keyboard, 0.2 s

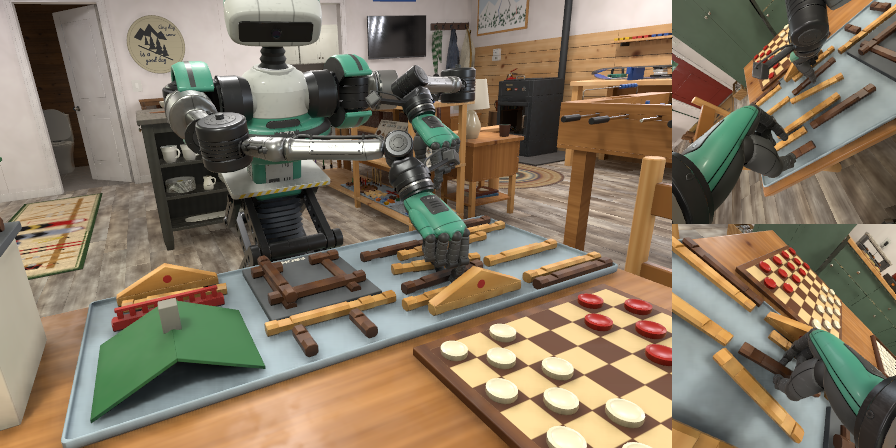R 165 320 664, 2 100 1, 46 0 -89, 6, tips 15 32 123, 16 62 124, 7 45 63, -10 42 56, -22 42 52. L 186 219 896, 0 100 0, -40 0 92, 12, tips 15 -28 124, 15 -66 126, 7 -43 74, -10 -40 66, -22 -39 59. Base. Camera 340, -2 32 95, 100 6 0

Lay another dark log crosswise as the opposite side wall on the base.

R> a4 r13 w1 q2 x6 ring 0 2 0 little -1 0 -1 L> x1
